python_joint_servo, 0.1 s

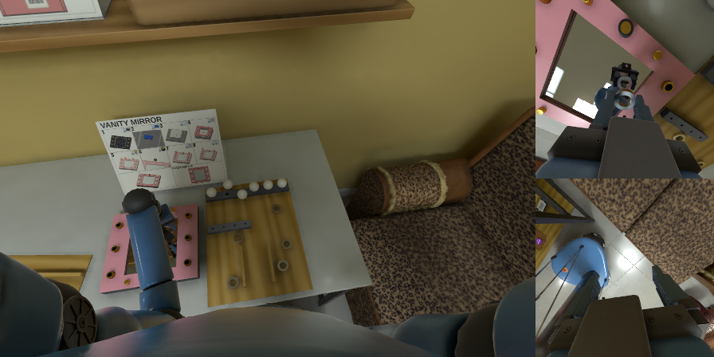R joints 99 -8 117 0 -109 -76, 31 -511 117, 0 0 -100, -40 -92 0, 94. L joints 24 -4 106 -1 -99 11, 394 363 83, 5 4 -100, 59 -81 0, 36. Torso joints 772. Base. Camera 100 3 884, 54 3 -84, 5 -100 0
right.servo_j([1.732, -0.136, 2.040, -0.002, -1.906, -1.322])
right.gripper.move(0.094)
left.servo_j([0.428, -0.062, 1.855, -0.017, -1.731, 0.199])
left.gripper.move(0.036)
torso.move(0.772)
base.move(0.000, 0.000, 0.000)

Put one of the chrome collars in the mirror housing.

left.servo_j([0.545, 0.003, 1.789, -0.025, -1.698, 0.090])
left.gripper.move(0.000)
